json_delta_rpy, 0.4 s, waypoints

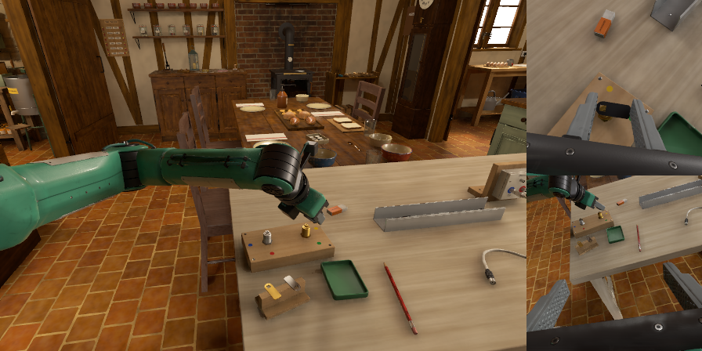R 581 -60 300, 12 87 -48, 99 -16 -3, 110. L 603 485 100, 50 40 -77, 51 -85 -11, 39. Camera 379 -43 473, 18 88 -44, 98 -21 -1

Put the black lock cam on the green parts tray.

{"right": {"position": {"x": 0.2, "y": 0.0, "z": -0.1}, "rotation": {"roll": 0.0, "pitch": -0.1, "yaw": 0.0}}, "left": {"position": {"x": 22.2, "y": -80.8, "z": 1.9}, "rotation": {"roll": -3.6, "pitch": 0.0, "yaw": -8.1}, "grip": 0.26}}
